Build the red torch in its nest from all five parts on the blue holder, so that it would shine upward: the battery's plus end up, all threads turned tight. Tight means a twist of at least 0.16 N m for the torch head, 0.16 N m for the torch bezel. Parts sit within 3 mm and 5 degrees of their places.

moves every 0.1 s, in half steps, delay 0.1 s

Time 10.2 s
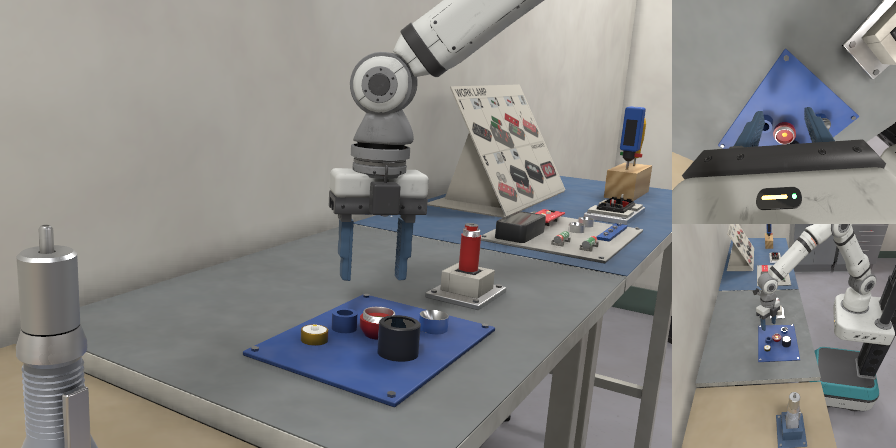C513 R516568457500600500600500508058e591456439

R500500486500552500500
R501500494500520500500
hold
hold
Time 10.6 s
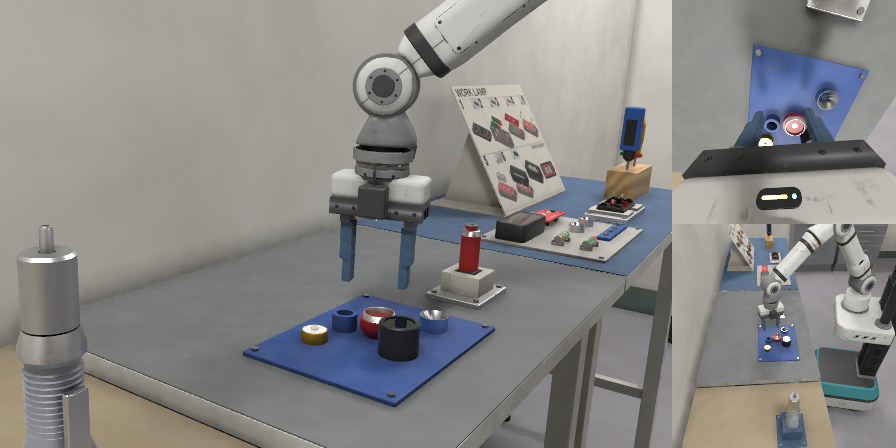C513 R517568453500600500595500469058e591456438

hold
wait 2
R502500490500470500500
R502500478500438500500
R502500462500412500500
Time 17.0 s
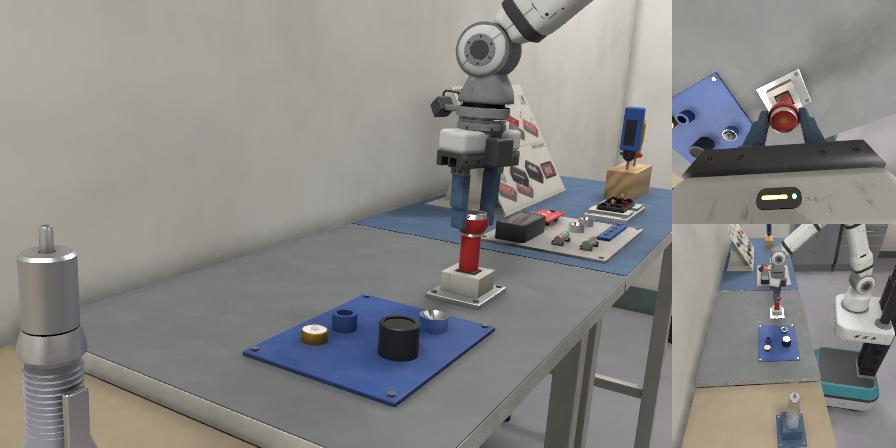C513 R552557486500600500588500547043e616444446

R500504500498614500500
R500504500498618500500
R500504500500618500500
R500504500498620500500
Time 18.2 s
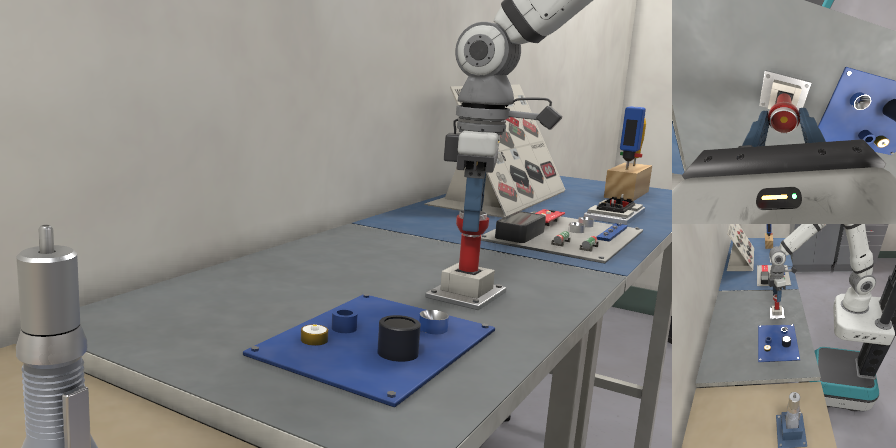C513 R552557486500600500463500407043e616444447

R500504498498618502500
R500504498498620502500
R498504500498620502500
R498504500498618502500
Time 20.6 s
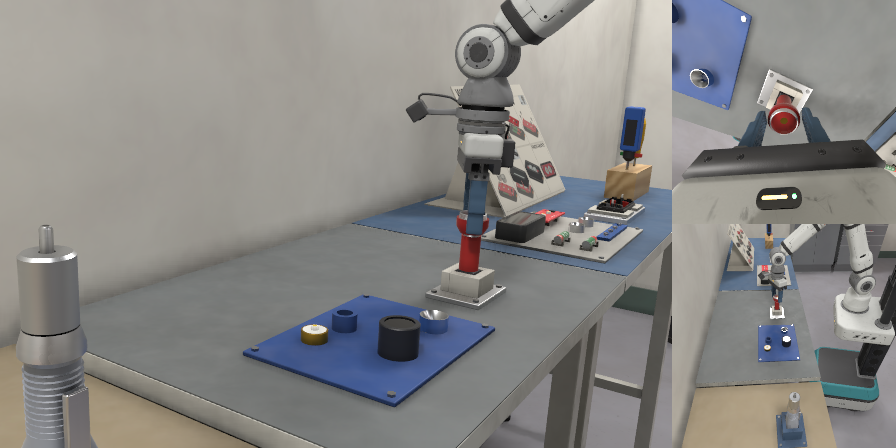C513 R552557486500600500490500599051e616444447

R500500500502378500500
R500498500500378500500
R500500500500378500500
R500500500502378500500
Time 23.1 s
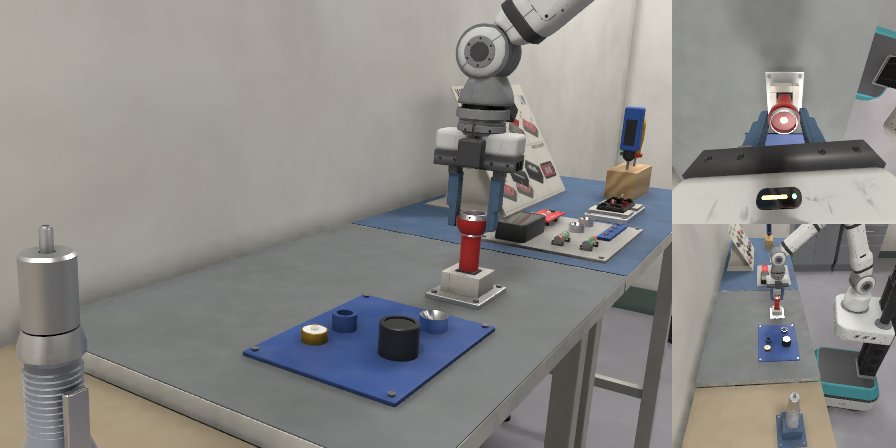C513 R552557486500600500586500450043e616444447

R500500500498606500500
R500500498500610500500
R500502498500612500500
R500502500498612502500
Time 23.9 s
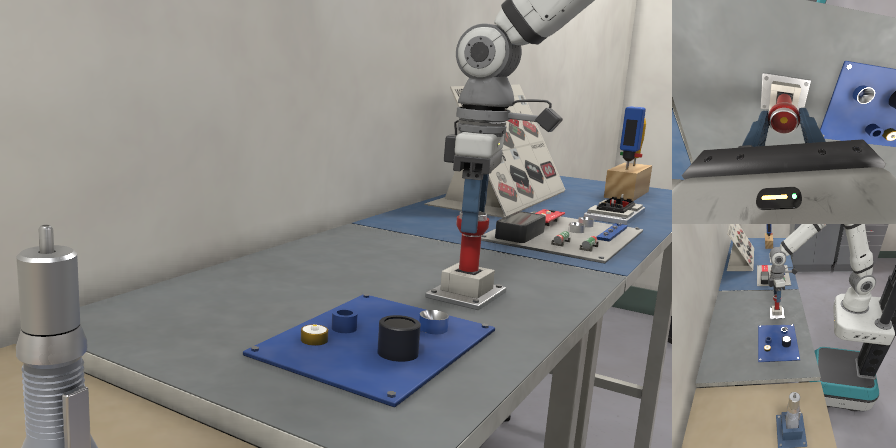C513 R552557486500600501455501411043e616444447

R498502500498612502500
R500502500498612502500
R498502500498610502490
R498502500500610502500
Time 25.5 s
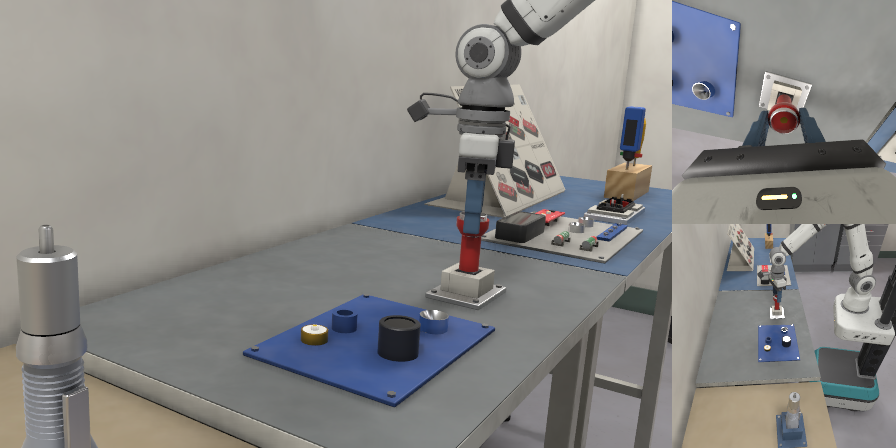C513 R552557486500600500525500597043e616444447

R500502500500498500510
R500502500500498500508
hold
hold
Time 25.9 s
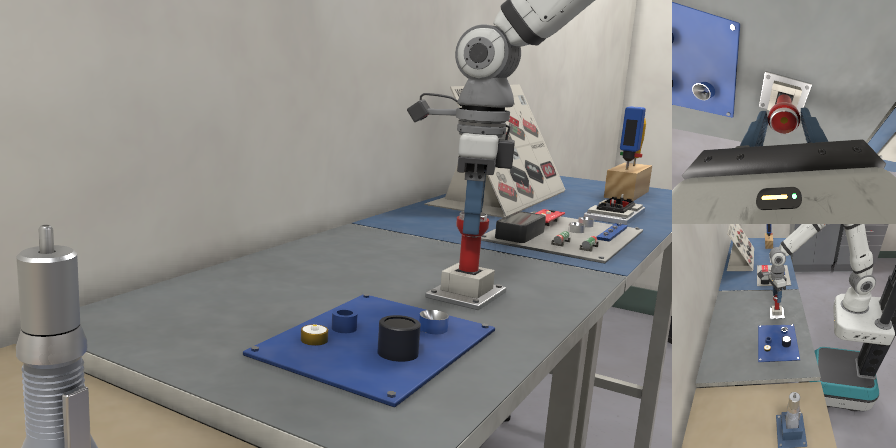C513 R552558486500600500525500597051e616444447

R500500500500492500500
R500500500500452500500
R500500500502406500500
R500498500502382500500
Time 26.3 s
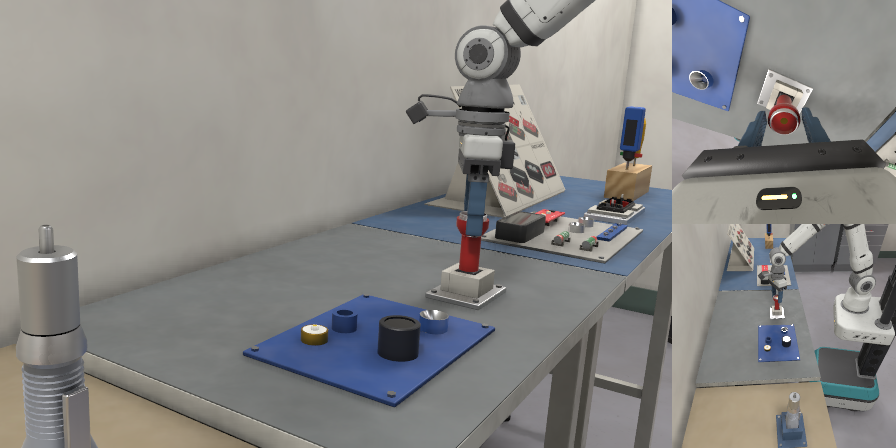C513 R552558486500600500502500600051e616444447

R500498500500378500500
R500500500500378500500
R500500500500378500500
R500498500502378500500
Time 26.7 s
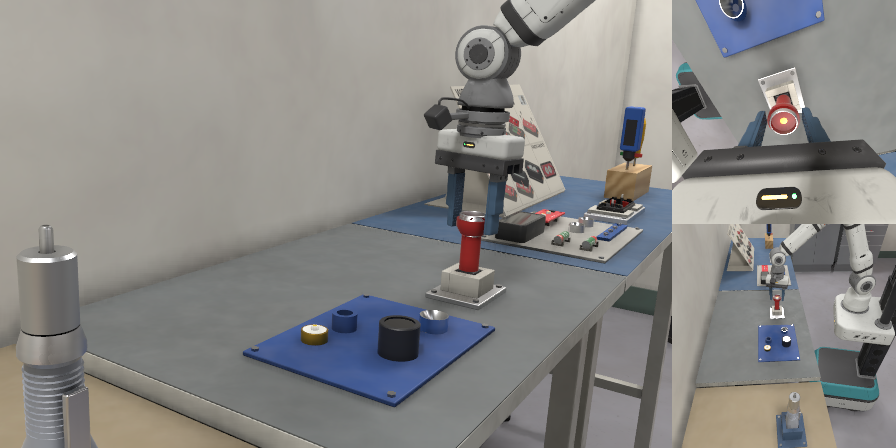C513 R552558486500600500424500565051e616444447

R500498500502378500500
R500500500500378500500
R500500500500380498500
R500500500502380500500
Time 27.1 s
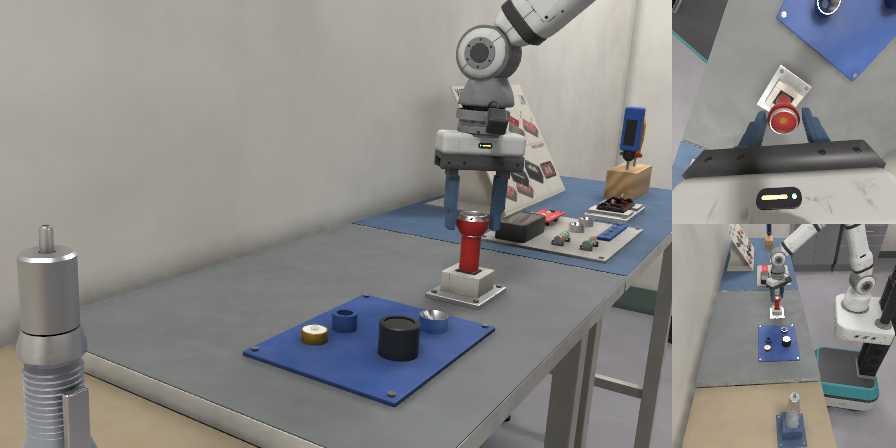C513 R552558486500600500402500482051e616444447

R500500500502378500500
R502500500500378500500
R500500500500378498500
R500498500502378500500
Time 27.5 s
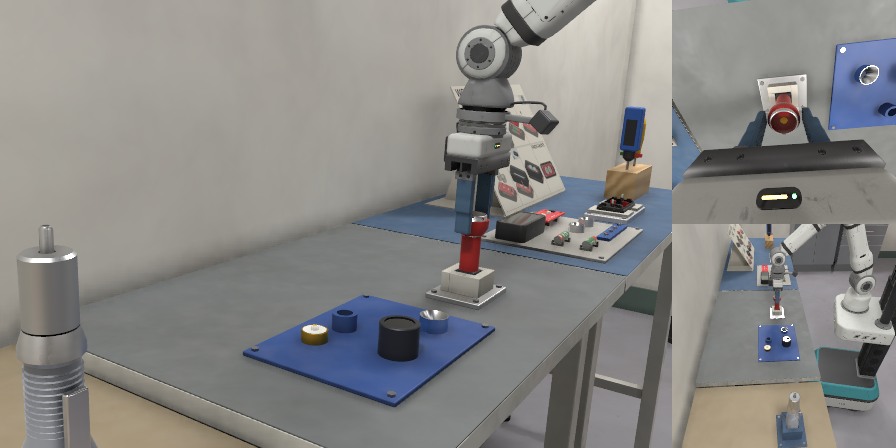C513 R552558486500600500462500408051e616444447

R500498500502378500500
R500500500502378500500
R500500500500378498500
R500500500500378498500
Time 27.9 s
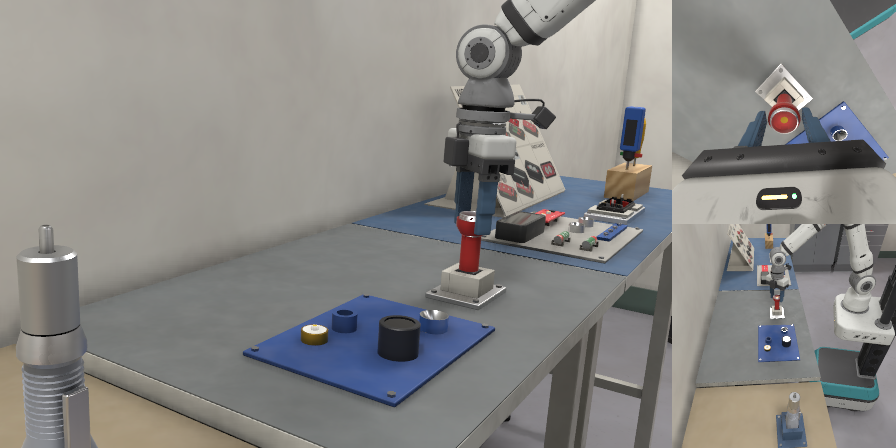C513 R552558486500600500538500408051e616444447

R500498500502388500484
R500500500502428500500
R500500498500472500500
R500500500
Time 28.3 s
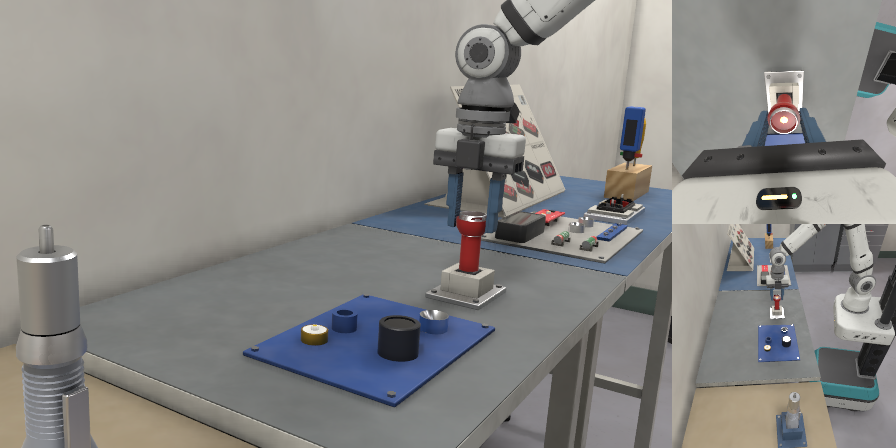C513 R552557486500600500587500450043e616444447

R500500500500508500500
R500500500500550500500
R502500500500594500490
R500500500498618500500
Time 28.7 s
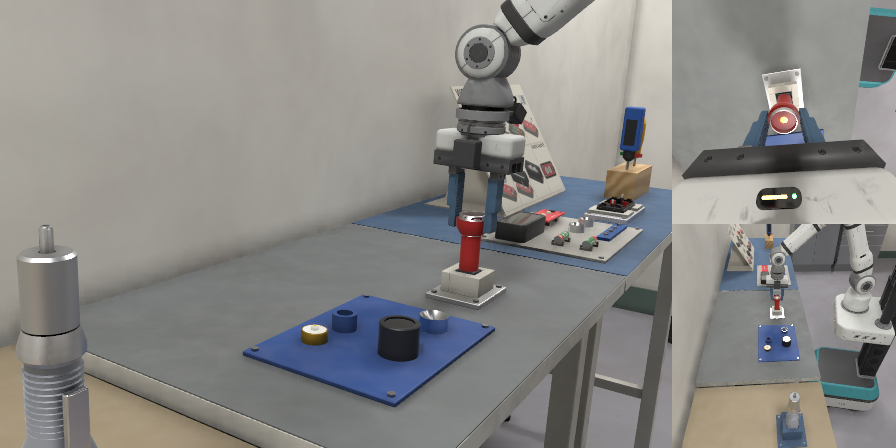C513 R552557486500600500565500424043e616444447

R500500500498622500500
R500500500498622500500
R500500498498620502500
R500500498498622502500
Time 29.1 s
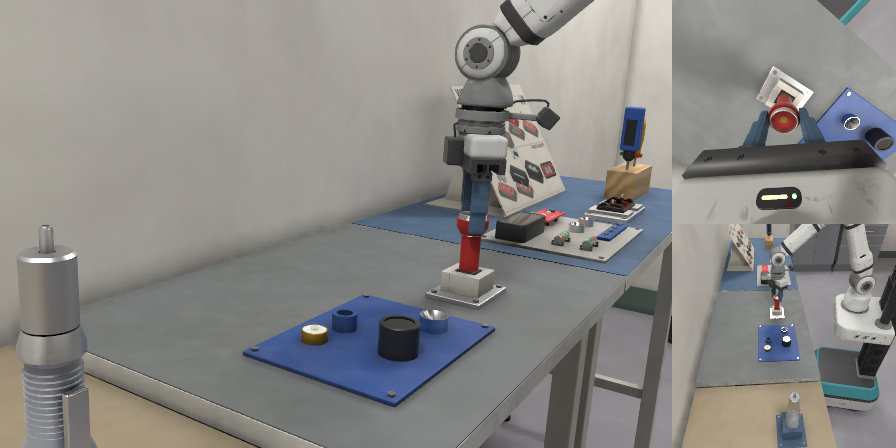C513 R552557486500600501482501402042e616444447

R500502498498622502500
R498502498498622502500
R498502498498622502500
R498502498498622502500
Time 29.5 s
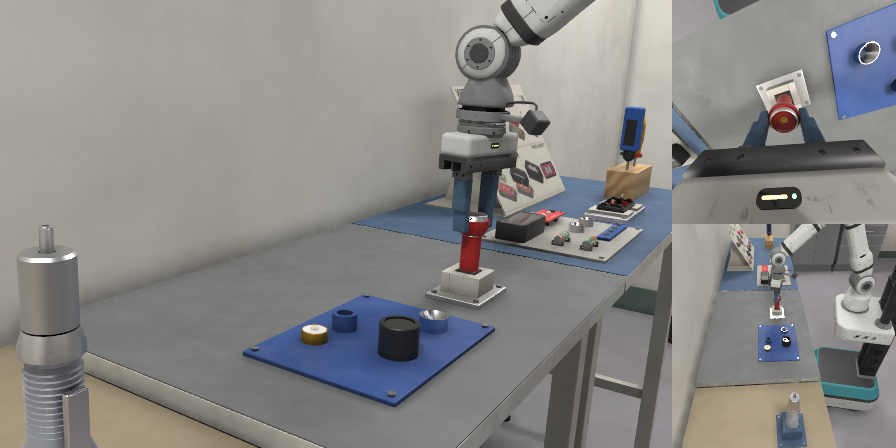C513 R552558486501600501418501443042e616444447

R498502500498622502500
R498502500497622504500
R498502500499620504500
R498502500500620502500
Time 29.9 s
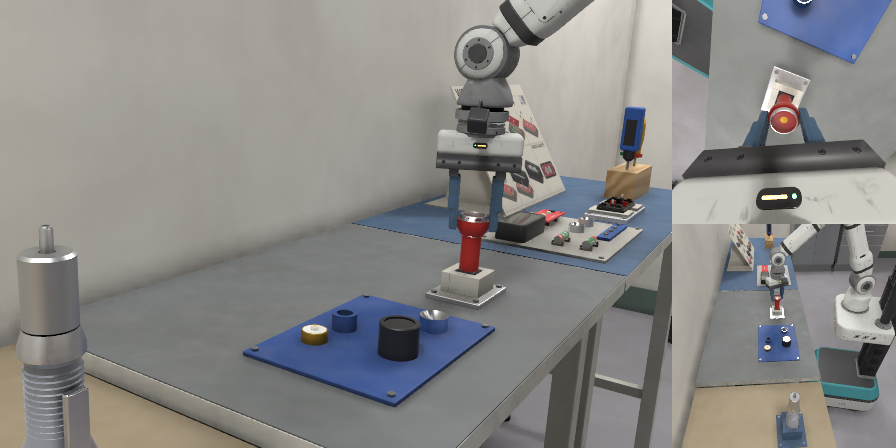C513 R552558486501600500404501527042e615444447

R498502500500622502500
R498502500500622502500
R498502500500622502500
R498502500500622502500
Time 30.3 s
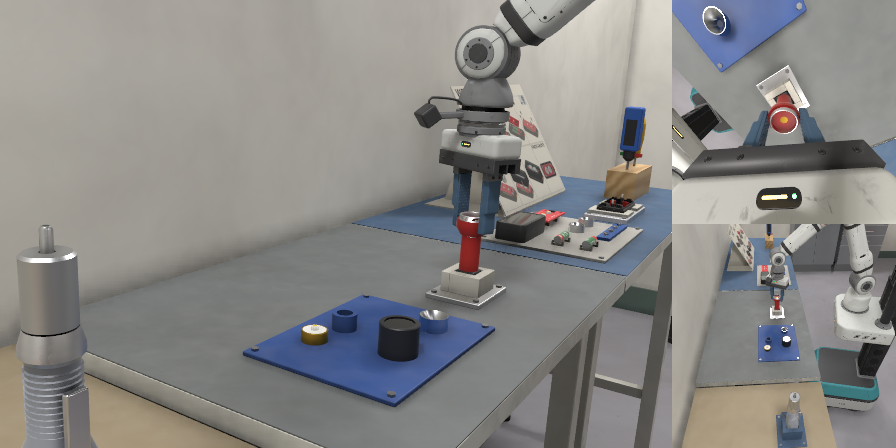C513 R552558486501600500470501595042e616444447

R500502500500614500500
R500502500500572500500
R500502500500528500500
hold
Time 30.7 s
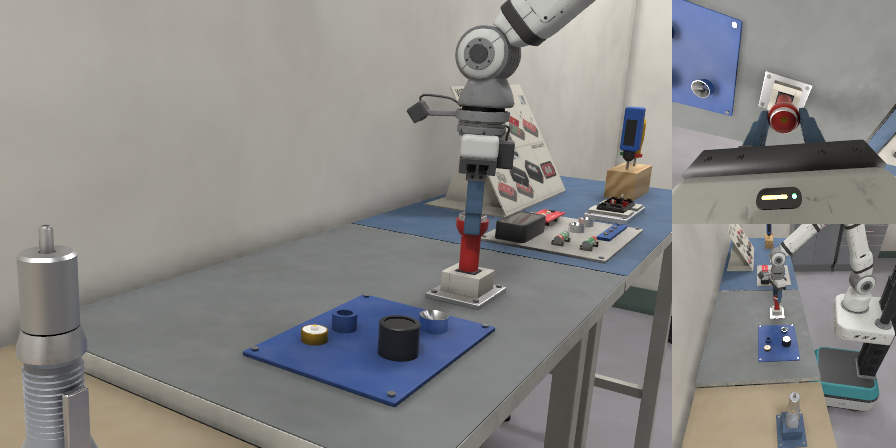C513 R552558486500600500524500597042e616444447

hold
R500502500500500500510
R500502500500500500509
hold
hold
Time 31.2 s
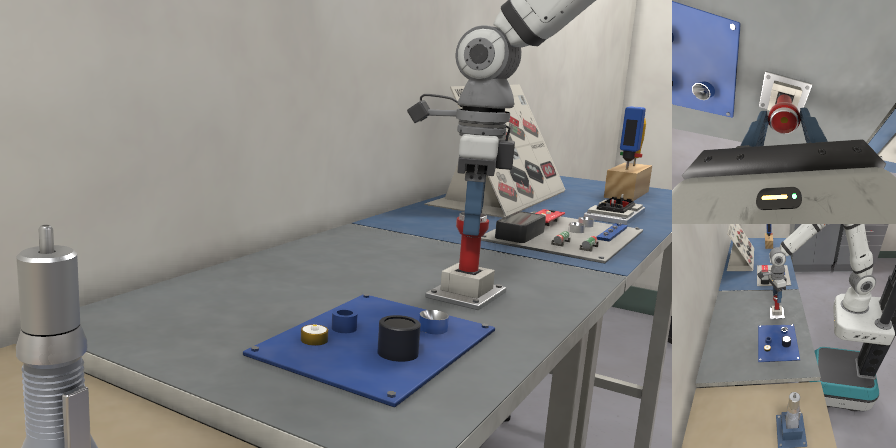C513 R552558486500600500525500597050e616444447

R500500500500492500500
R500498500502454500500
R500498500502412500500
R500498500500390500500
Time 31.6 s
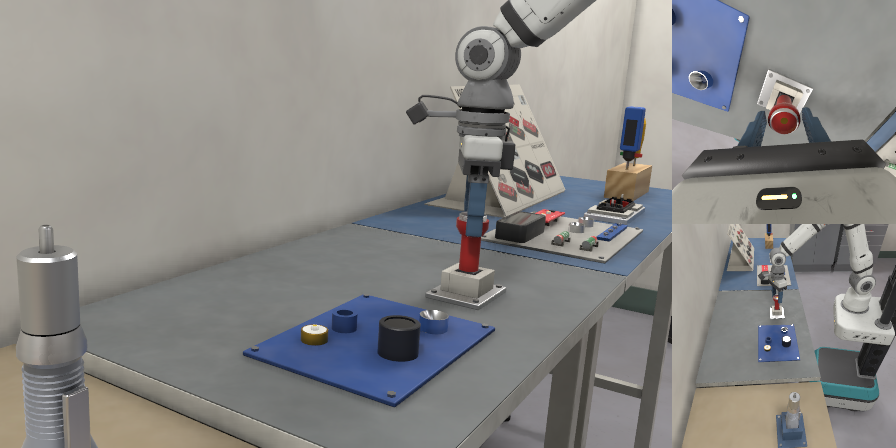C513 R552558486500600500503500600051e616444447

R500500500500386500500
R500500500500386500500
R500500500502386500500
R500500500502386500500
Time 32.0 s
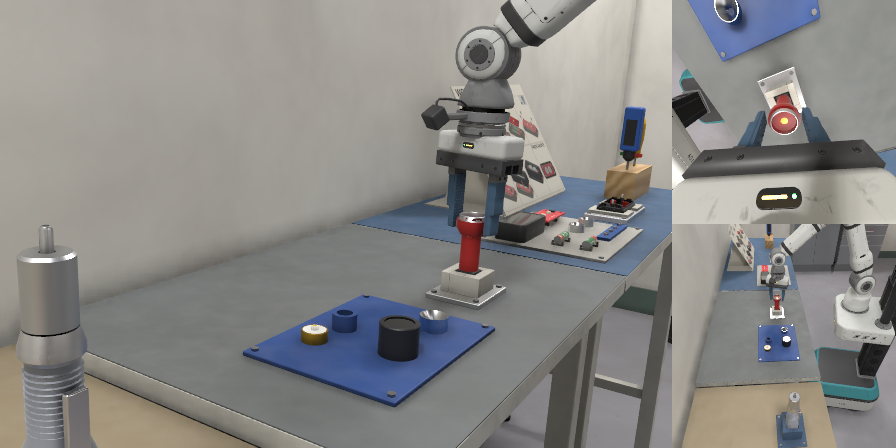C513 R552558486500600500428500570051e616444447

R500500500500388500500
R500498500500388500500
R500498500500386500500
R500500500502386498500
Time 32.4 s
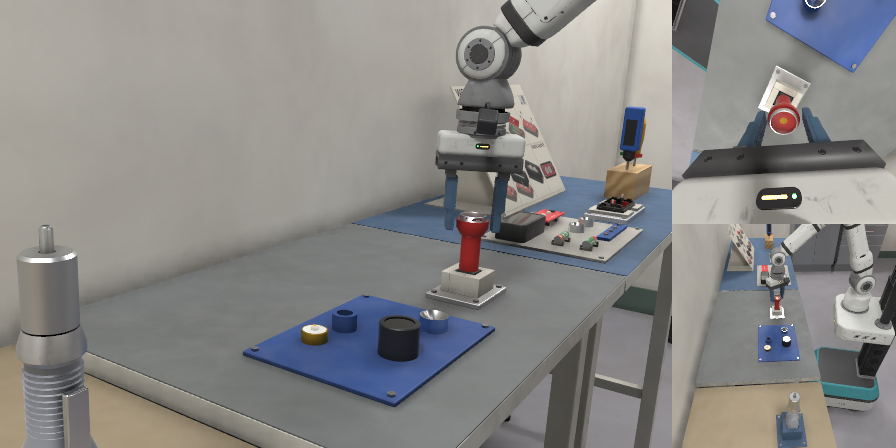C513 R552558486500600500400500495051e616444447

R500500500502386498500
R500500500500386500500
R500498500500388500500
R502500500502388500500
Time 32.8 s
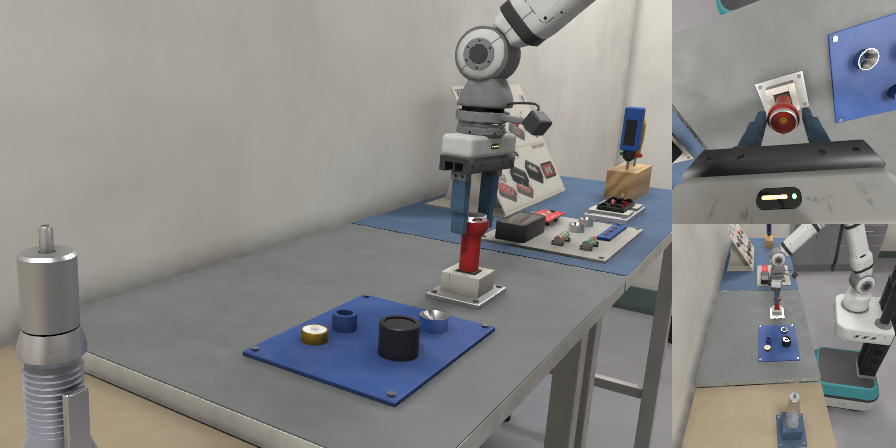C513 R552558486500600500437500423051e616444447

R500500500502386500500
R500500500500386500500
R500498500500386500500
R500500500502386500500
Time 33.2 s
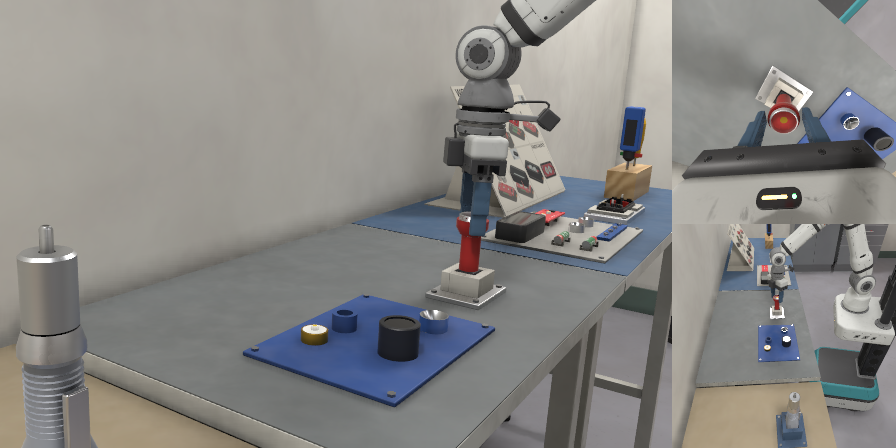C513 R552558486500600500514500401051e616444447

R500500500502388500500
R500500500502388498500
R500498500502386498500
R500498500500386500500
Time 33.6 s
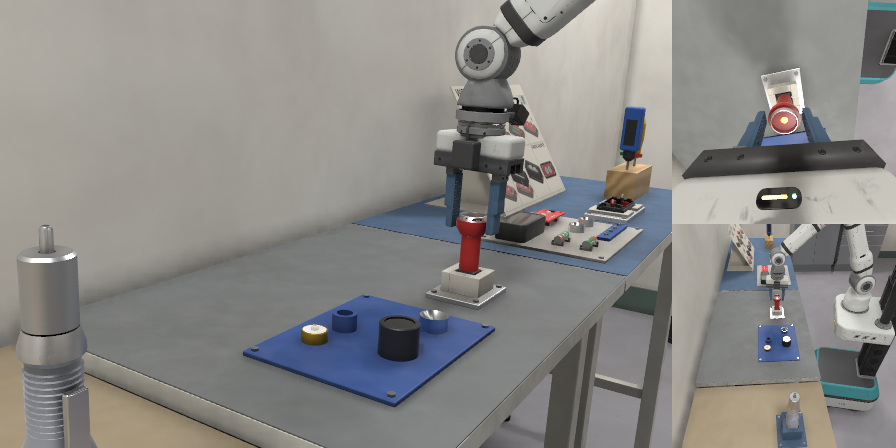C513 R552558486500600500582500443051e616444447

R500500500500394500483
R502500500500432500500
hold
hold
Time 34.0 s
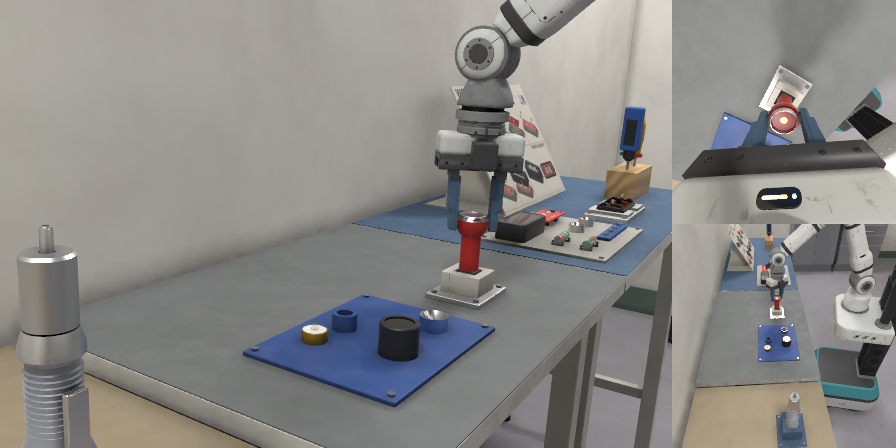C513 R552558486500600500600500501043e616444447

R500498500500508500500
R500500500500548500500
R500500500500590500500
R500500500500610500500
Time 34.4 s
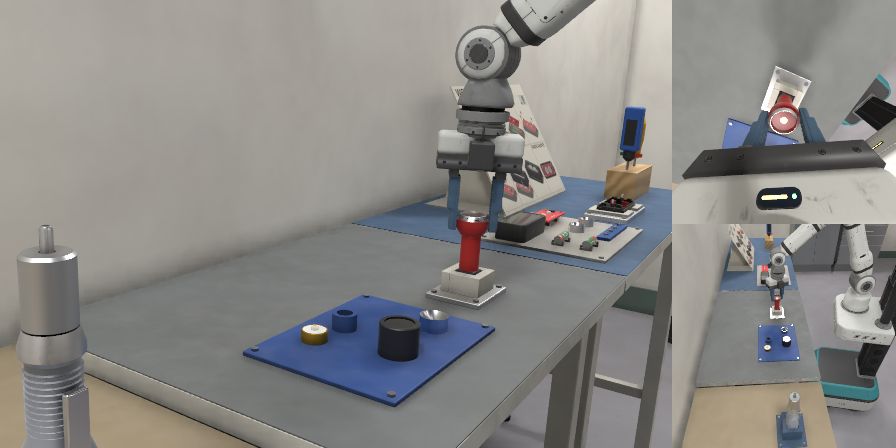C513 R552558486500600500598500478043e616444447

R500500500498614500500
R500500500498616500500
R500500500498616500500
R500500498498616500500
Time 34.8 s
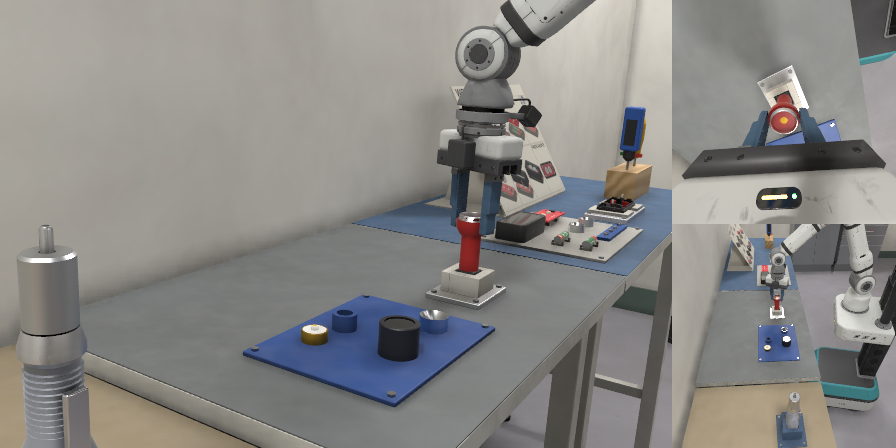C513 R552558486500600500549500413043e616444447

R500500498498616502500
R500500498498616502500
R500500498498616500500
R500500498498616500500
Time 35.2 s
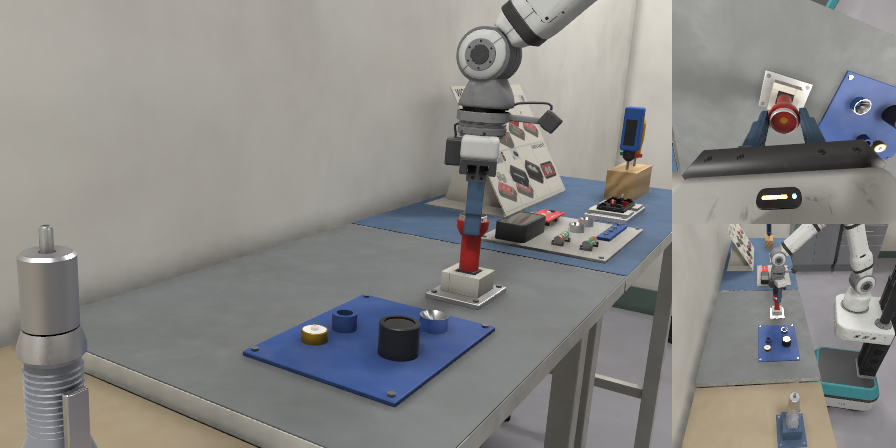C513 R552558486500600501458501409043e616444447

R498500498498616502500
R498500500498616502500
R498500500498616502500
R498500500498616502500
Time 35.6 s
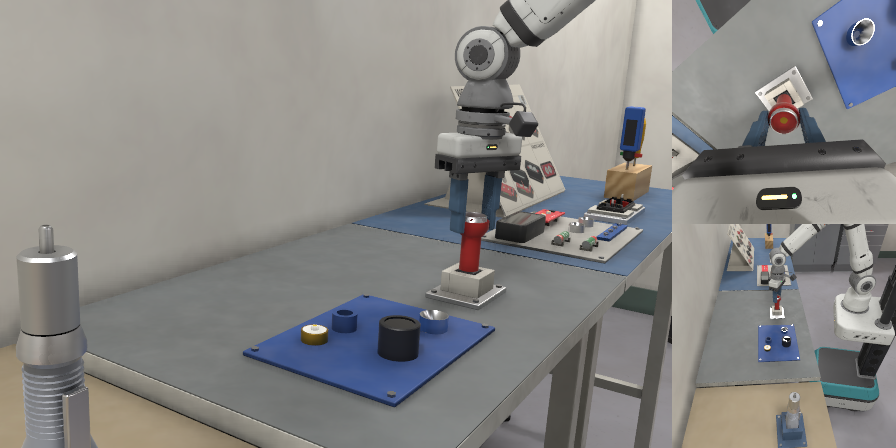C513 R552558486501600501404501471043e615444447

R498500500497616504500
R498500500499616504500
R498500500500616502500
R498500500500616502500
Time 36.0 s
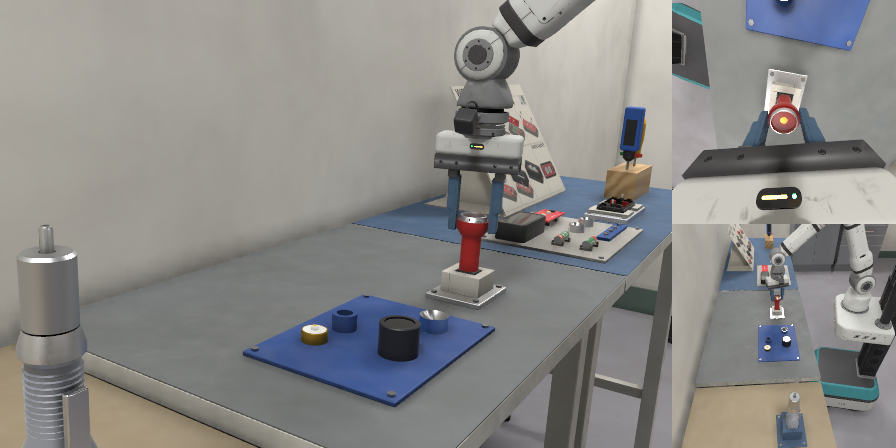C513 R552558486501600500410501543043e615444447

R500500500500612502500
R500500500502594502500
R500500500502574502500
R500500500500564500500
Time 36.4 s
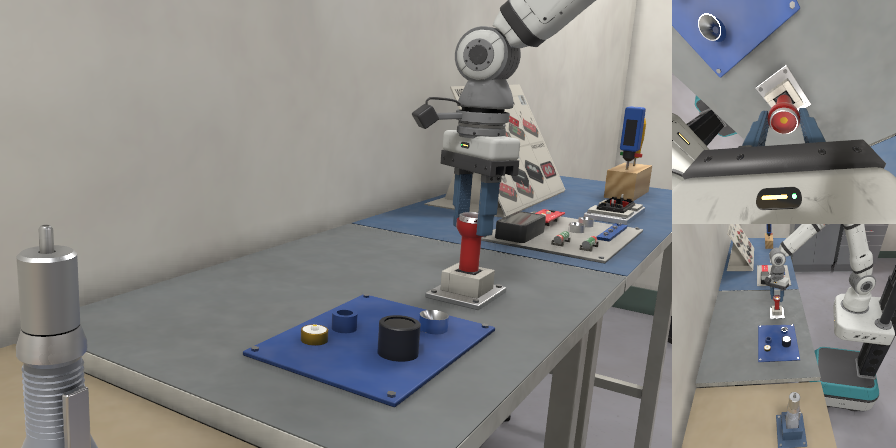C513 R552558486500600500462500593043e615444447

R500500500500558500500
R500500500500538500500
hold
hold
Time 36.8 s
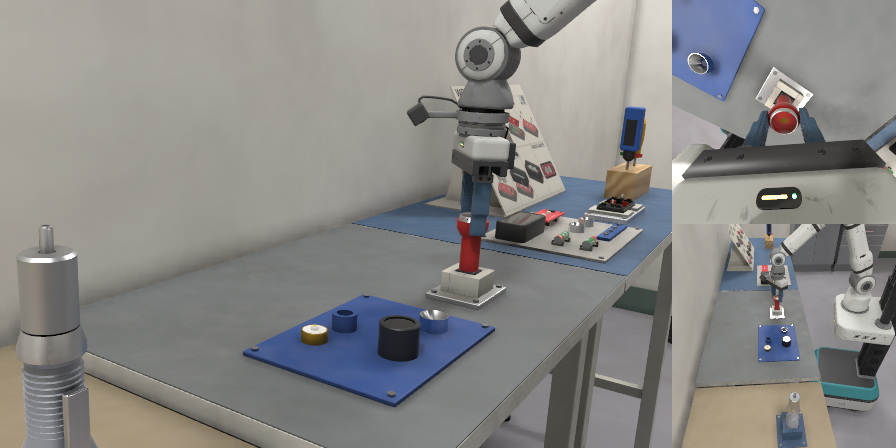C513 R552558486500600500494500600043e616444447

hold
R500500500500514500500
R500500500500524500500
R500500500500520500500
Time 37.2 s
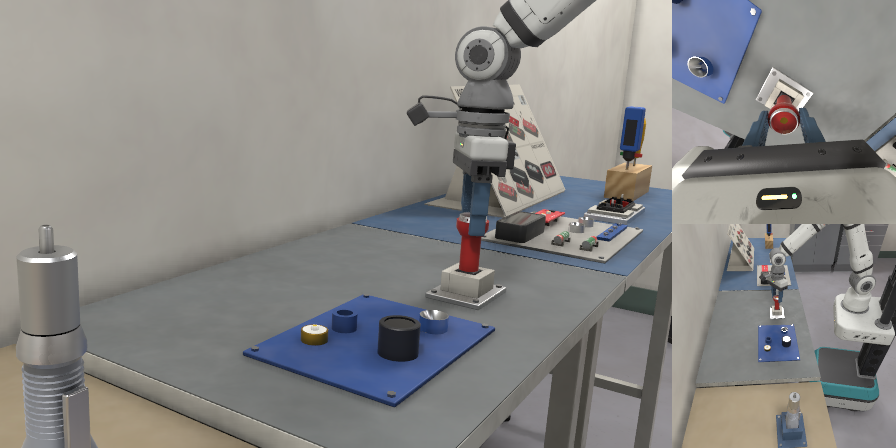C513 R552558486500600500499500600043e615444447

hold
R500500500500506500500
hold
R500500500500504500510
hold
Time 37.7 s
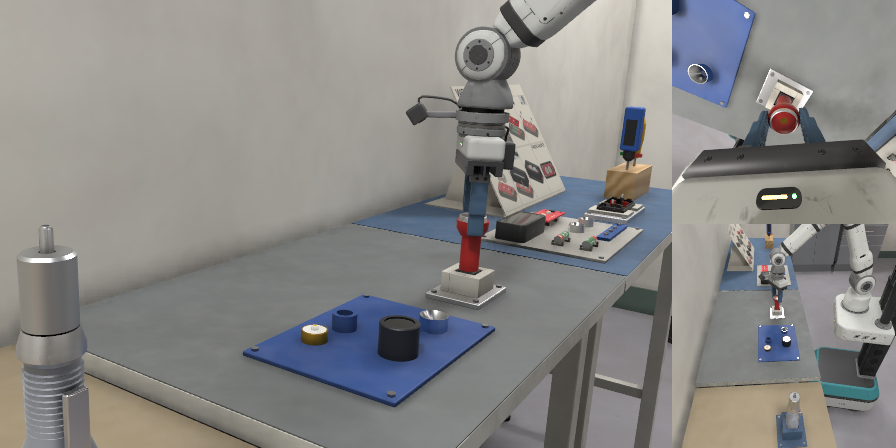C513 R552558486500600500504500600043e615444447

hold
hold
hold
hold
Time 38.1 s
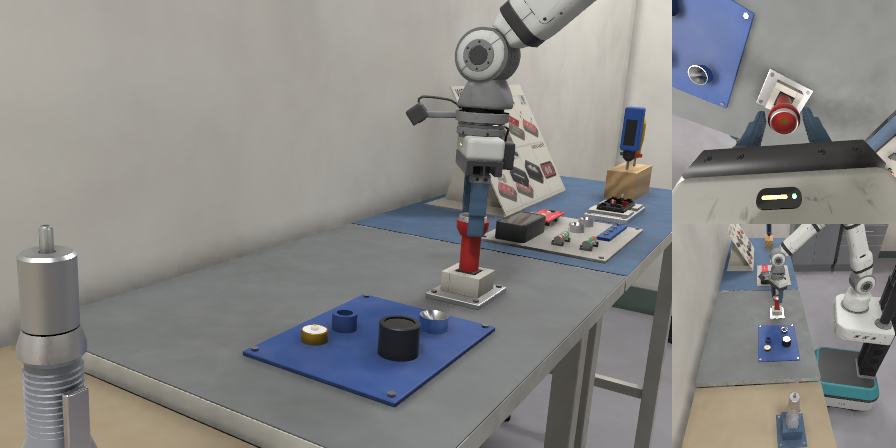C513 R552558486500600500506500600053e615444447

R500482500
R498462498500500500491
R493448491500496500500
R481446483500490500500
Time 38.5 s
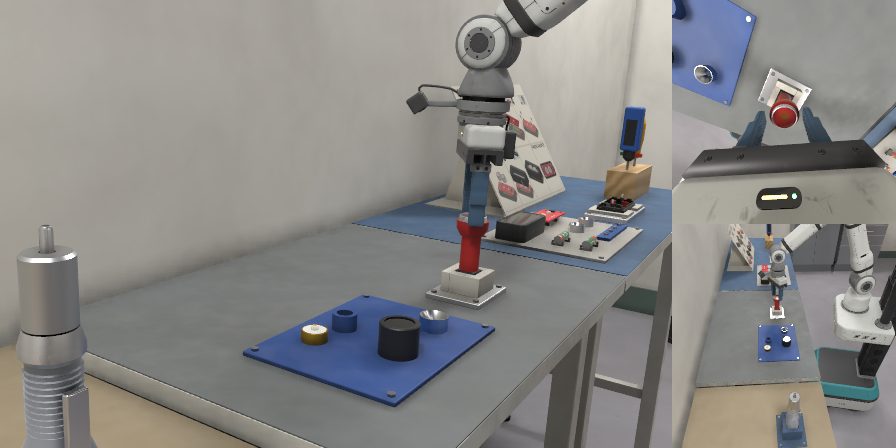C513 R551552485500600500505500600049e618443445

R456466460500468500500
R433492438500446500500
R420516423500428500500
R416526421500418500500
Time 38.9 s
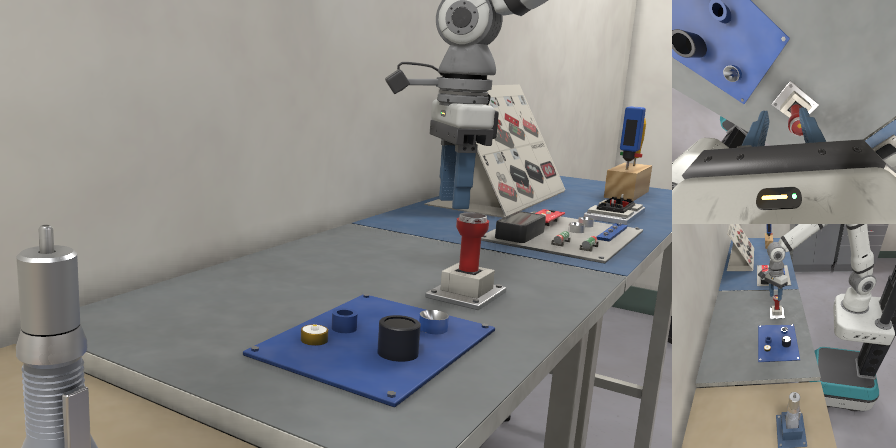C513 R539549474500600500470500595044e613444442

R416532421500414500500
R416538421500412502500
R416540421500412502500
R416538421500412502500
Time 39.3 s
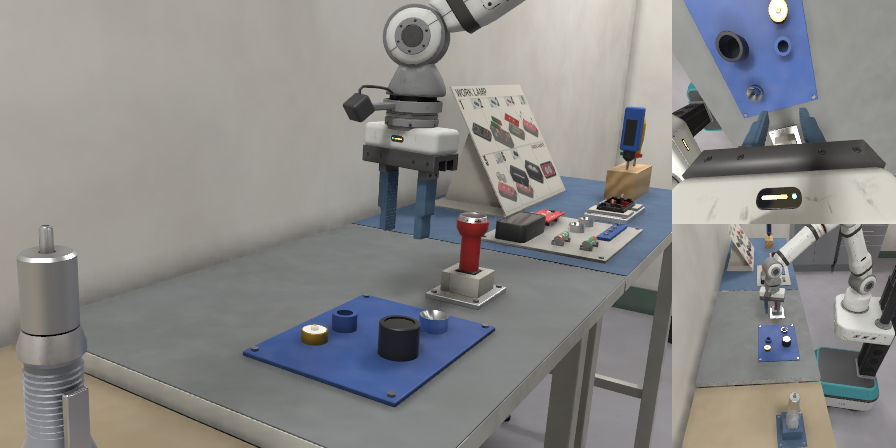C513 R523555460500600500424500565044e603449439

R416538421500412500500
R420540423500416500500
R429542431498432502500
R440544445498452502500
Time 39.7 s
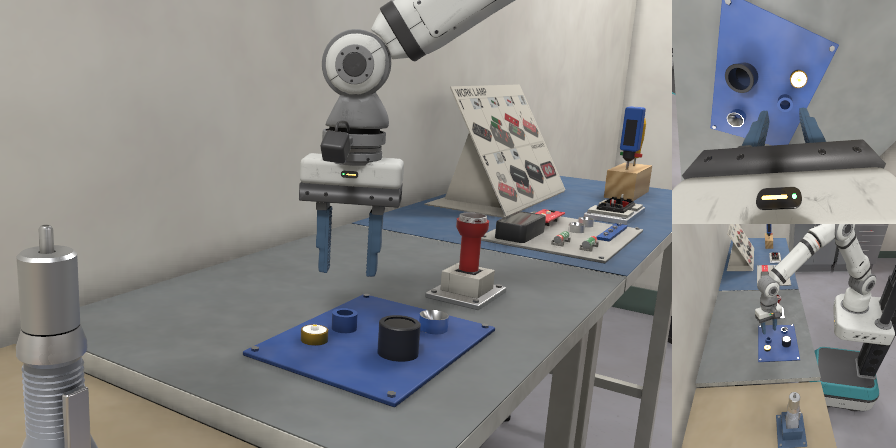C513 R504564442501600500400501504044e585460433

R463542467500474502500
R484536485
R498518498
hold
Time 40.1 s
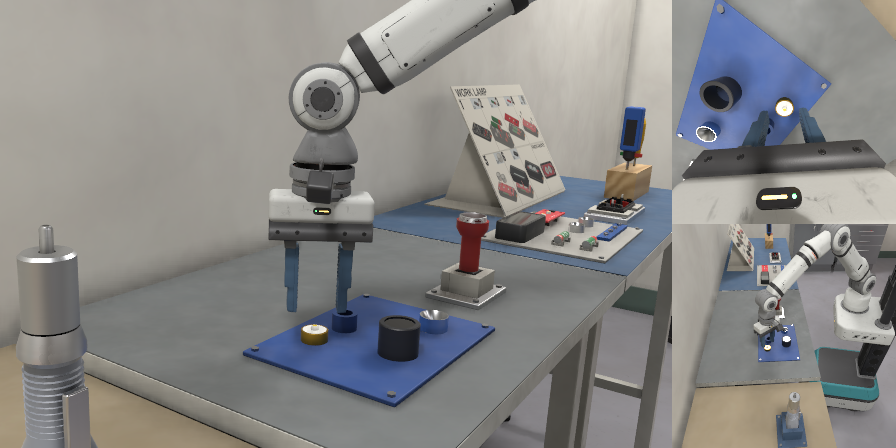C513 R499571437500600500400500493044e579465431

hold
R500500500
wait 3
R500512500
R500526500
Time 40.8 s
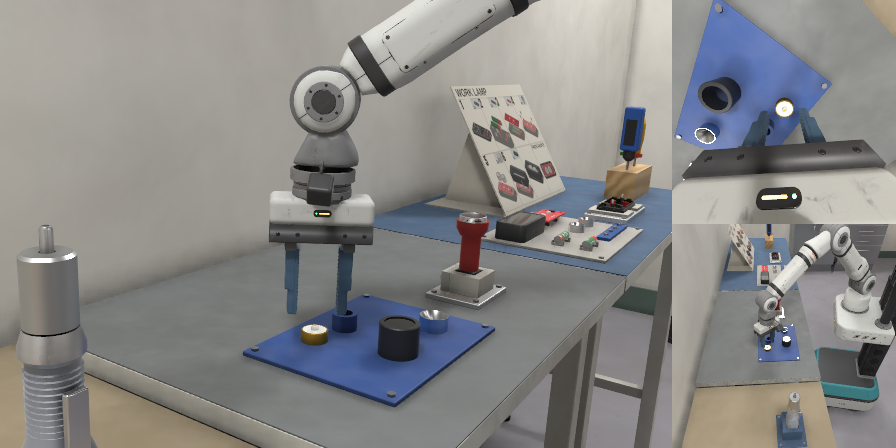C513 R499571437500600500400500493044e579465431

R498532500
R498528500500500500482
R500516500
R500506500
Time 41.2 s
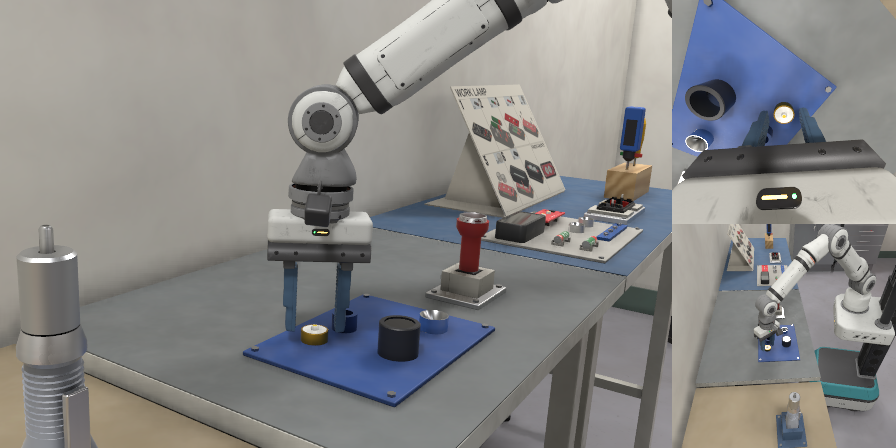C513 R499578437500600500400500493040e577468431

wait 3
R500500500500500500495
hold
hold
R500482500
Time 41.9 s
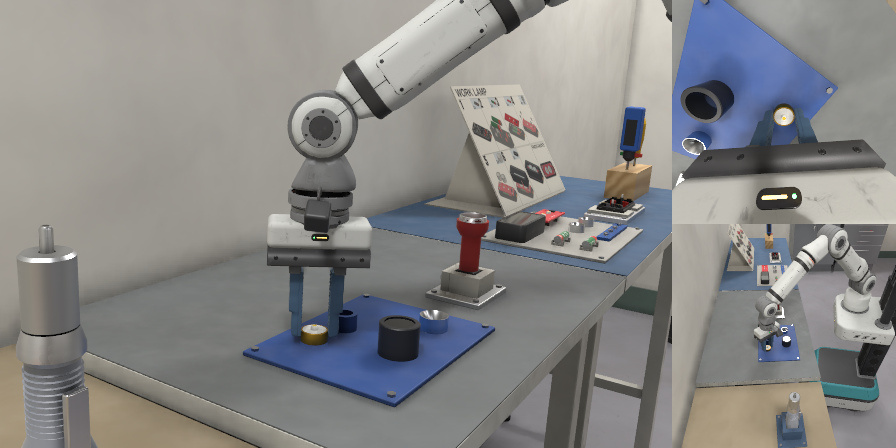C513 R499578437500600500400500493030e576468431

R502462502
R505434505
R514420515
R536428537
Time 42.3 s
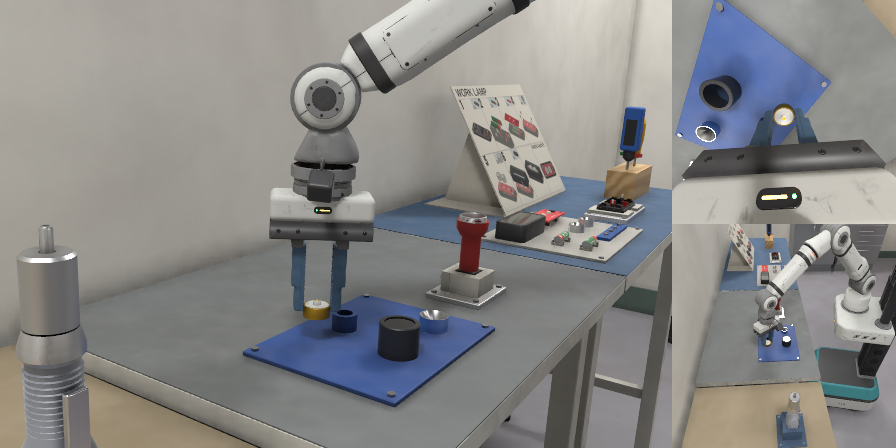C513 R499568438500600500400500493030e580465431

R559446561
R572456575
R576458580
R578460580
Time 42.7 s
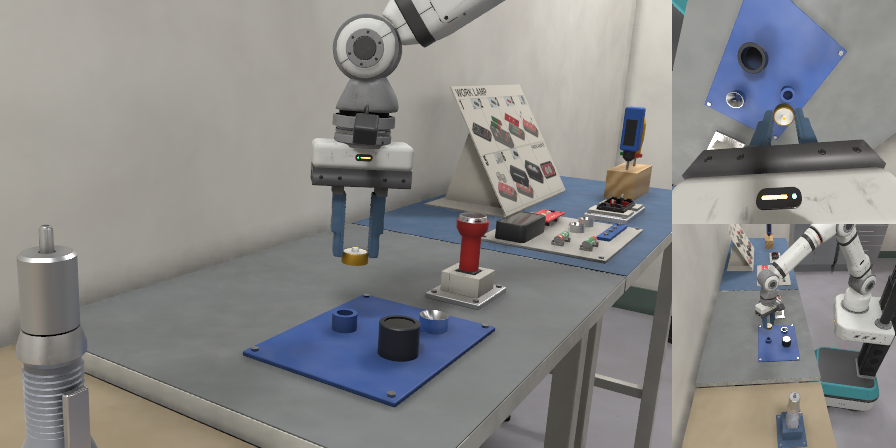C513 R514556453499600500400499493030e595453437

R579460582
R579462582
R579464584
R581472585
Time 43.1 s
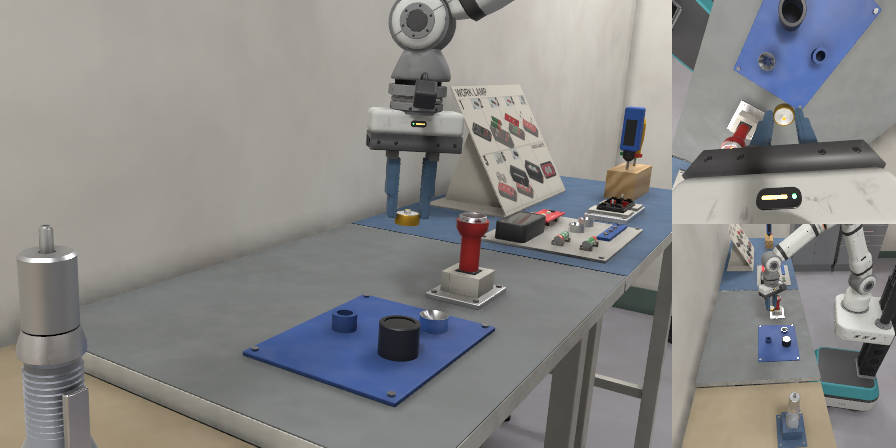C513 R529549468499600500400499493030e605447441

R581480585
R578490580
R569496573
R549500555
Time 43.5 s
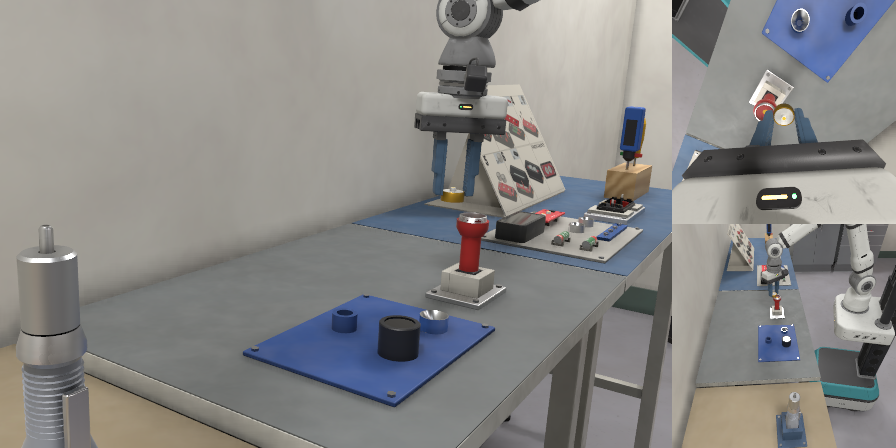C513 R545545485499600499400499493030e616443444

R530500536
R513500516
hold
hold
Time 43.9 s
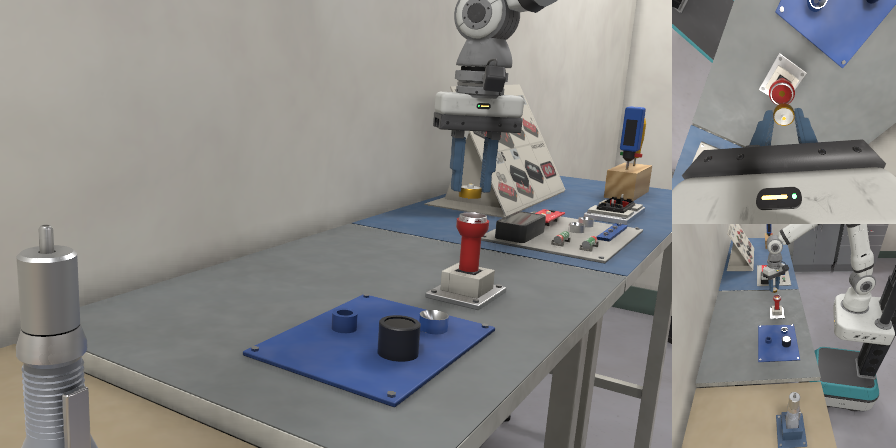C513 R551545491500600500400500493030e620443446

hold
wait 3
R501504492
R503510484
R504516476
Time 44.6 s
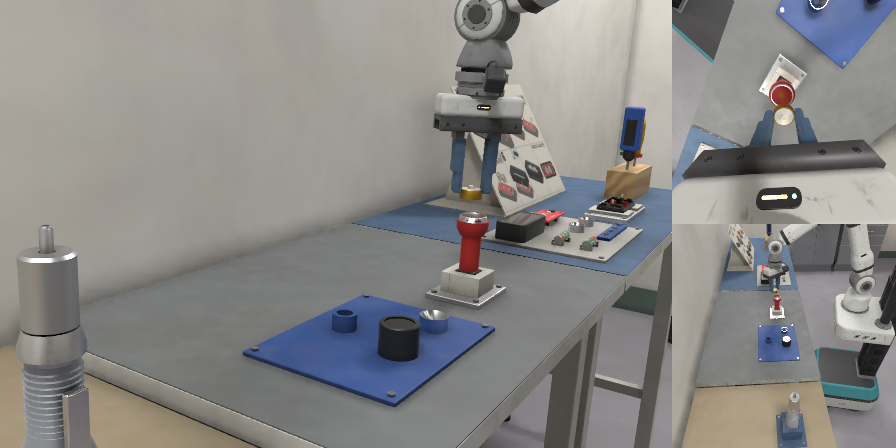C513 R551546490500600500400500493030e620442446

R505522472
R501522480
R499520492
R500518500
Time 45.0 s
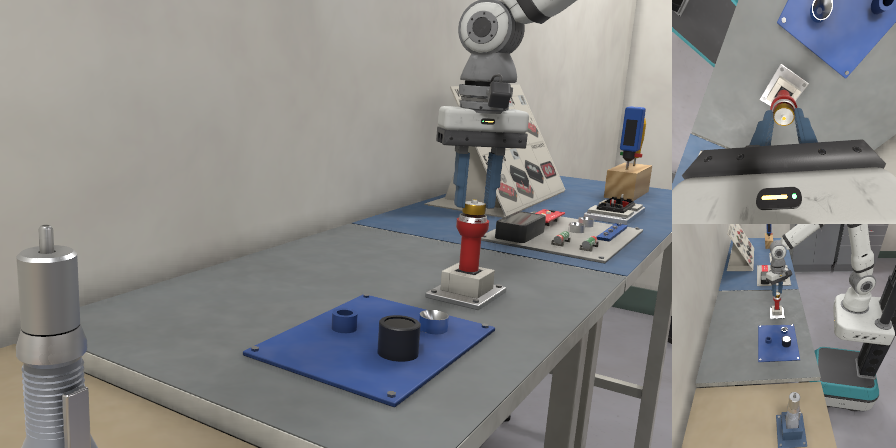C513 R552550486500600500400500493030e620442445

R502514500
hold
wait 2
R500502500500500500510
R500502500500500500509
